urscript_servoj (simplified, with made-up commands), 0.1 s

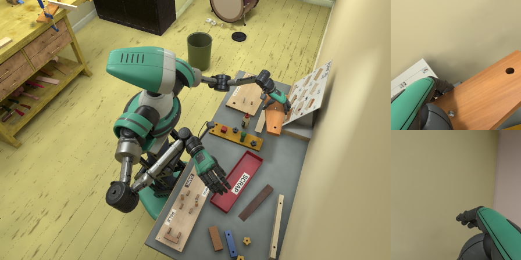R joints 95 70 -64 136 -158 104 -76, 480 -297 481, 81 -14 -57, 32 -71 63, 96, tips 15 -12 123, 21 106 124, 4 106 125, -13 107 122, -28 104 102. L joints 51 37 -17 102 33 -102 28, 556 297 271, 1 0 -100, -98 -18 -1, 96, tips 15 13 123, 20 -104 125, 4 -104 125, -13 -106 121, -27 -99 105. Torso joints 325. Base. Camera 561 -738 1375, -24 54 -81, 91 42 0
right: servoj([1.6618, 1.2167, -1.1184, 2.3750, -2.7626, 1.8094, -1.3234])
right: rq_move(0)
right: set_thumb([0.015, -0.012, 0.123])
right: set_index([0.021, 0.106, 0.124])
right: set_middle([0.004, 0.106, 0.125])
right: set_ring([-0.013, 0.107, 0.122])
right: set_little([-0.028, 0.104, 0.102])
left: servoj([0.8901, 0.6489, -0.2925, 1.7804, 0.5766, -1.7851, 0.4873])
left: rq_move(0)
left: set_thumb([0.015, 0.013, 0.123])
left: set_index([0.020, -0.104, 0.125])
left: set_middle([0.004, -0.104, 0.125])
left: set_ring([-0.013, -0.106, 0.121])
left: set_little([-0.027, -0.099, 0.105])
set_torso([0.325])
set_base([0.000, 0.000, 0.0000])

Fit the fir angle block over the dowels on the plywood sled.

right: servoj([1.6644, 1.2153, -1.1169, 2.3739, -2.7611, 1.8113, -1.3257])
left: servoj([0.7503, 0.7682, -0.1499, 1.9376, 0.6929, -1.8231, 0.4838])
left: rq_move(23)
left: set_thumb([0.014, -0.014, 0.127])
left: set_index([0.020, -0.092, 0.128])
left: set_middle([0.005, -0.094, 0.126])
left: set_ring([-0.012, -0.099, 0.123])
left: set_little([-0.027, -0.100, 0.105])
set_torso([0.324])
set_base([0.000, 0.000, -0.0001])
